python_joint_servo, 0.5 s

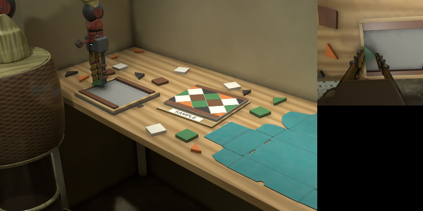R joints -8 9 46 114 1 10 -5, 394 51 54, 0 0 -100, 21 -98 0, 36. Torso joints 287. Base. Camera -207 -1513 709, 44 79 -43, 86 -50 -5
arm.servo_j([-0.135, 0.164, 0.805, 1.985, 0.018, 0.180, -0.096])
arm.gripper.move(0.036)
torso.move(0.287)
base.move(0.000, 0.000, 0.000)

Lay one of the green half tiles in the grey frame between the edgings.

arm.servo_j([-0.133, 0.189, 0.819, 1.968, 0.023, 0.158, -0.103])
arm.gripper.move(0.026)
